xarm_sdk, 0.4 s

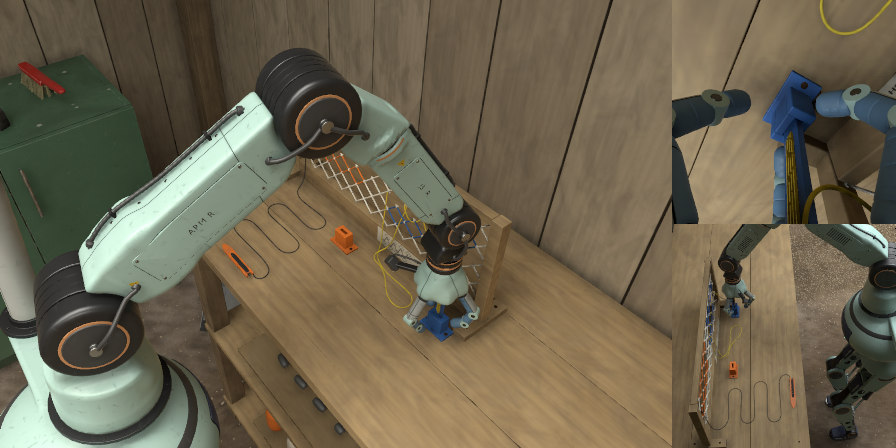R 512 -117 855, 1 0 -100, 100 0 1, 56, tips 0 -37 139, 31 18 137, -31 18 137. Base. Camera -51 -576 1742, 44 59 -68, 80 -60 -1
arm.set_servo_cartesian([511.6, -117.4, 854.9, 179.3, -0.1, 89.9])
arm.set_gripper_position(333)
arm.move_thumb(0.0, -36.8, 138.9)
arm.move_index(30.7, 17.8, 136.7)
arm.move_middle(-30.6, 17.5, 136.8)
base.move(0.0, 0.0, 0.0)

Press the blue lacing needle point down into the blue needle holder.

arm.set_servo_cartesian([511.1, -117.3, 888.7, 179.5, -0.1, 89.9])
arm.set_gripper_position(292)
arm.move_thumb(0.0, -32.9, 133.9)
arm.move_index(27.3, 15.7, 132.4)
arm.move_middle(-28.2, 16.1, 133.4)
base.move(0.0, 0.1, 0.0)
